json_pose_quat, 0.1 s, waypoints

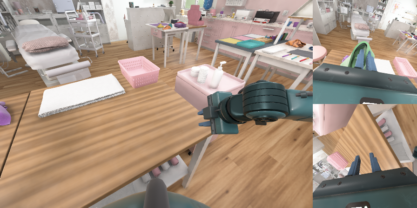R 411 -158 931, 55 20 -81, -83 0 -56, 28. L 364 555 1275, 86 44 -26, 46 -89 1, 8. Base. Head 0 40. Camera 114 0 1247, 77 0 -64, 0 -100 0
{"right": {"position": [0.411, -0.158, 0.931], "rotation": [0.275, -0.693, 0.651, -0.140], "gripper": 0.028}, "left": {"position": [0.364, 0.555, 1.275], "rotation": [0.138, -0.770, -0.190, -0.594], "gripper": 0.008}, "base": [0.000, 0.000, 0.000], "head": [0.002, 0.700]}

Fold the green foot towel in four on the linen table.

{"right": {"position": [0.411, -0.159, 0.931]}, "left": {"position": [0.378, 0.527, 1.272], "rotation": [0.139, -0.769, -0.191, -0.594], "gripper": 0.005}, "head": [-0.006, 0.698]}
